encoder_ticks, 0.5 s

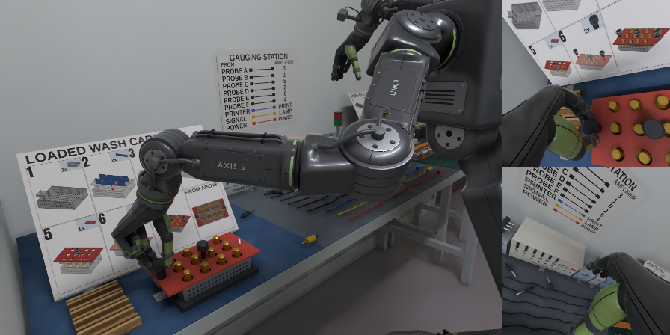R joints 111 11 -86 107 -105 95 -86, 423 52 363, 0 0 -100, 100 0 0, 96, tips 15 -12 123, 21 106 124, 4 106 125, -13 107 122, -28 104 102. L joints -48 41 70 81 63 -68 -11, 96 729 74, -13 -12 -98, -71 -68 18, 20, tips 17 -29 124, 24 -64 125, 9 -63 125, -10 -41 58, -22 -41 52. Torso joints 471. Base. Camera -444 750 394, 89 -36 -29, -39 -92 -6
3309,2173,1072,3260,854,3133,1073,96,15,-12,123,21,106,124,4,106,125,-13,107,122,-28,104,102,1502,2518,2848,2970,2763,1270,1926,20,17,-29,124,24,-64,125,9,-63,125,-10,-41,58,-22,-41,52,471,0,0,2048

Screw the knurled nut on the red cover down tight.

3309,2175,1072,3263,854,3133,1073,96,15,-12,123,21,106,124,4,106,125,-13,107,122,-28,104,102,1516,2628,2834,2750,3018,1133,1255,5,20,-69,104,20,-42,116,5,-42,114,-10,-41,57,-21,-41,52,471,0,0,2048
